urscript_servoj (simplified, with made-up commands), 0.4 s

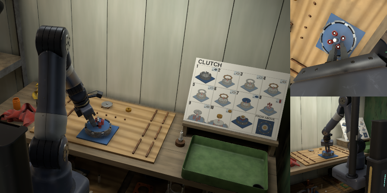R joints -13 24 113 -33 35 84, 440 16 75, 27 -26 -93, -71 -71 -1, 14. Torso joints 448. Base. Camera -720 -532 938, 84 23 -49, 29 -95 6
servoj([-0.2264, 0.4175, 1.9719, -0.5760, 0.6149, 1.4629])
rq_move(223)
set_torso([0.448])
set_base([0.000, 0.000, 0.0000])

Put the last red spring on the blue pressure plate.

servoj([-0.2259, 0.4080, 1.9677, -0.5665, 0.6299, 1.4584])
rq_move(189)
set_base([0.000, 0.000, -0.0001])
